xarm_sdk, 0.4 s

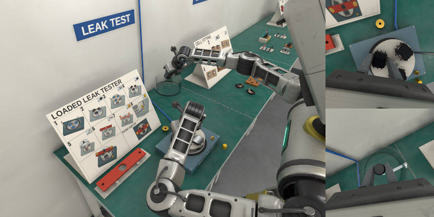R 690 -408 129, 52 -23 -82, -41 -91 0, 29. L 435 -70 80, 28 -22 -94, -62 -78 0, 43. Base. Camera 208 467 708, 39 -66 -64, -86 -52 1
right.set_servo_cartesian([689.5, -408.3, 128.8, 179.9, -34.8, -23.9])
right.set_gripper_position(227)
left.set_servo_cartesian([434.8, -70.1, 80.5, -179.8, -20.5, -38.5])
left.set_gripper_position(332)
base.move(0.0, 0.0, 0.0)

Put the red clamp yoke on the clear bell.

right.set_servo_cartesian([646.8, -362.8, 153.9, 179.6, -33.5, -14.6])
right.set_gripper_position(4)
left.set_servo_cartesian([471.9, -45.3, 124.3, -179.7, -19.7, -47.7])
left.set_gripper_position(510)
